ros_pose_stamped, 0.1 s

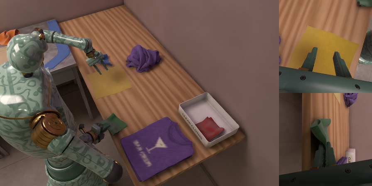R 308 -74 843, 81 41 -43, 38 21 90, 4. L 434 283 941, 27 -48 -83, -96 -14 -23, 40. Base. Camera 192 -804 1984, 27 58 -77, 89 -45 -3
right_pose: {position: {x: 0.3083, y: -0.0744, z: 0.8432}, orientation: {x: 0.438, y: 0.724, z: 0.452, w: 0.283}}
right_gripper: {position: 0.0040}
left_pose: {position: {x: 0.4336, y: 0.2829, z: 0.9414}, orientation: {x: 0.704, y: -0.649, z: 0.274, w: 0.091}}
left_gripper: {position: 0.0400}
base: {forward: 0.0000, left: 0.0000, turn_left: 0.000}

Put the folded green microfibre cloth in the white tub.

right_pose: {position: {x: 0.3290, y: -0.0785, z: 0.8629}, orientation: {x: 0.456, y: 0.725, z: 0.434, w: 0.281}}
right_gripper: {position: 0.0000}
left_pose: {position: {x: 0.4338, y: 0.2830, z: 0.9415}, orientation: {x: 0.704, y: -0.649, z: 0.274, w: 0.091}}
base: {forward: 0.0000, left: 0.0001, turn_left: 0.000}
